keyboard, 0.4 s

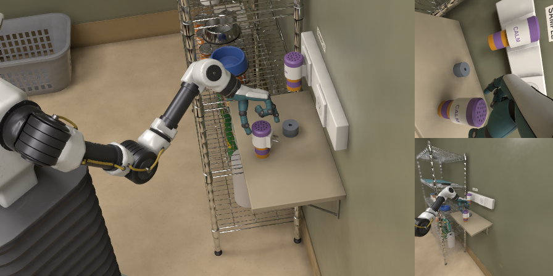R 33 1342 1389, 23 87 -44, 90 -2 43, 50, tips 14 3 124, 15 91 125, 6 43 74, -10 39 64, -21 39 59. Base. Camera 1457, -6 70 71, 100 9 0

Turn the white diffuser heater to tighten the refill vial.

> r10 ring 0 1 1
